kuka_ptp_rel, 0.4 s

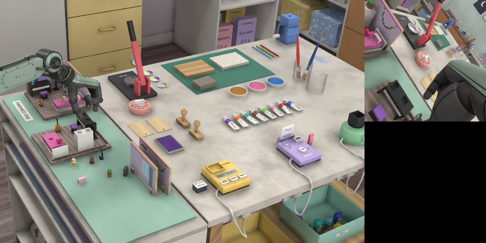R joints -29 4 88 -11 -53 -2, 562 236 881, 13 -17 -98, 86 50 3, 29, tips 20 23 149, 19 90 150, 8 52 89, -13 49 79. Torso joints 821. Camera 251 -1519 1951, 30 79 -53, 95 -32 5

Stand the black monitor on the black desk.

PTP_REL {A1 11.99, A2 -0.31, A3 1.71, A4 24.58, A5 -3.91, A6 -34.12}
GRIP(29.0)
